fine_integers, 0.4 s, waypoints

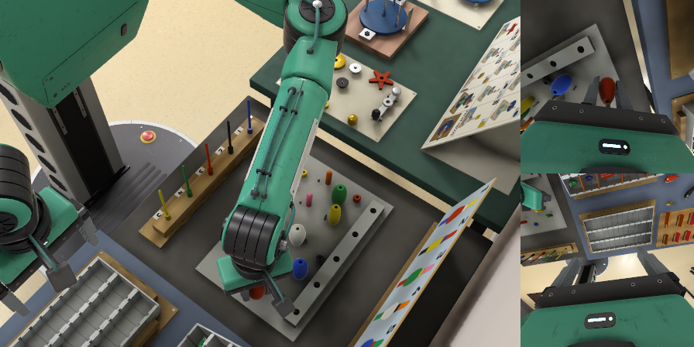R 452 -344 1063, 0 0 -100, 0 -100 0, 110. L 608 -134 804, 0 0 -100, -57 -82 0, 29. Base. Camera 858 -423 1797, -33 41 -85, 79 61 -2
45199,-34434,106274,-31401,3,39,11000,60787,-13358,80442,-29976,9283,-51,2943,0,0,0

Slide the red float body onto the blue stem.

45165,-34360,106308,-31423,4,21,11000,52483,-3363,86585,-30861,5590,19,14,-12,-1,0
